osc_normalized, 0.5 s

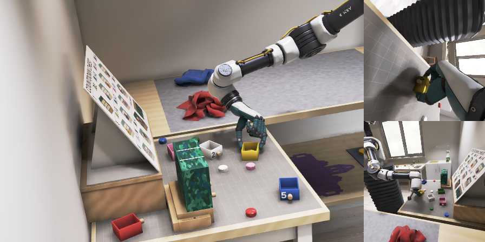R 349 -465 26, 47 32 -83, -57 82 0, 29, tips 15 15 124, 15 74 125, 6 44 69, -10 40 62, -21 40 56. Base. Camera 1444 540 772, -58 -71 -40, -74 67 -11

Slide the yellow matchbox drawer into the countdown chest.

[0.000, 0.000, 0.038, 0.000, 0.000, 0.000, 0.72, 0.000, 0.000, 0.000, 0.000, 0.000, 0.000, 0.000, 0.001, -0.026, 0.001, 0.005, -0.028, -0.006, 0.005, -0.018, 0.000, 0.000, 0.000]
